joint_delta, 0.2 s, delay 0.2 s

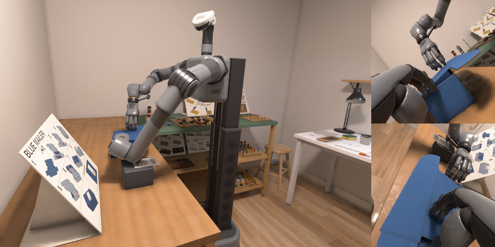R joints 50 68 -70 127 71 -52 -5, 444 -98 115, -4 -16 -99, 26 95 -17, 63, tips 16 7 123, 27 87 125, 6 87 125, -16 87 121. L joints 65 55 -121 72 26 66 31, 511 146 62, -1 -62 -78, 4 78 -62, 63, tips 16 -7 124, 27 -85 125, 6 -87 125, -16 -87 121. Torso joints 750. Base. Camera 520 1146 452, -29 -92 -25, -95 29 4

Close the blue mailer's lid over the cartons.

R486510496490507520464499t500500500i500499500m500500500r500500500 L499490491491496480508485t500500500i501494500m500525495r500500500 T499 B500500500
